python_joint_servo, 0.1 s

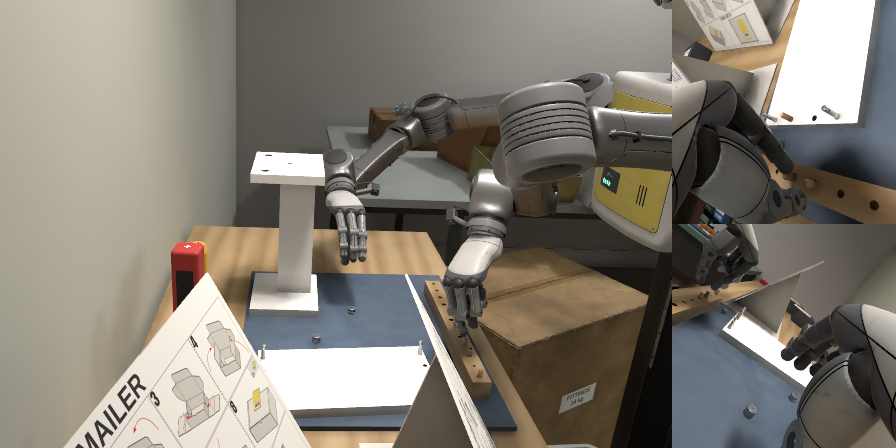R joints 59 57 -81 83 -19 45 76, 611 -110 95, 1 48 -88, -1 88 48, 98, tips 9 -6 134, 25 109 135, 7 108 136, -11 109 131. L joints 92 38 -107 138 72 -102 161, 449 140 82, -17 18 -97, -71 -70 0, 7, tips 16 -34 134, 17 -67 136, 7 -47 80, -11 -44 71. Torso joints 684. Base. Camera 805 1023 590, -13 -93 -35, -99 12 6
right.servo_j([1.028, 0.990, -1.417, 1.449, -0.335, 0.785, 1.335])
right.gripper.move(0.098)
right.move_thumb(0.009, -0.006, 0.134)
right.move_index(0.025, 0.109, 0.135)
right.move_middle(0.007, 0.108, 0.136)
right.move_ring(-0.011, 0.109, 0.131)
left.servo_j([1.608, 0.661, -1.873, 2.411, 1.259, -1.781, 2.815])
left.gripper.move(0.007)
left.move_thumb(0.016, -0.034, 0.134)
left.move_index(0.017, -0.067, 0.136)
left.move_middle(0.007, -0.047, 0.080)
left.move_ring(-0.011, -0.044, 0.071)
torso.move(0.684)
base.move(0.000, 0.000, 0.000)

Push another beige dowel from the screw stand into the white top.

right.move_thumb(0.009, -0.007, 0.134)
left.servo_j([1.579, 0.651, -1.890, 2.387, 1.232, -1.771, 2.815])
left.move_middle(0.006, -0.047, 0.079)
left.move_ring(-0.011, -0.043, 0.071)
